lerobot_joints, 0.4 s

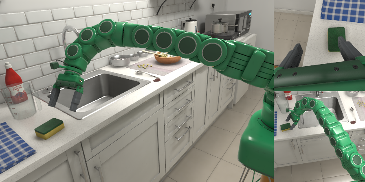R joints -52 23 16 3 29 31 95, 699 578 110, -18 63 -75, 95 31 3, 94. Camera 14 878 455, 63 -66 -41, -75 -66 -8
{"j1.pos": -52.1, "j2.pos": 22.5, "j3.pos": 15.9, "j4.pos": 3.2, "j5.pos": 29.2, "j6.pos": 30.5, "j7.pos": 95.3, "grip.pos": 100}

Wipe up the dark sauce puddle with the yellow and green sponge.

{"j1.pos": -48.5, "j2.pos": 25.3, "j3.pos": 15.0, "j4.pos": 0.6, "j5.pos": 37.5, "j6.pos": 30.8, "j7.pos": 101.9, "grip.pos": 100}
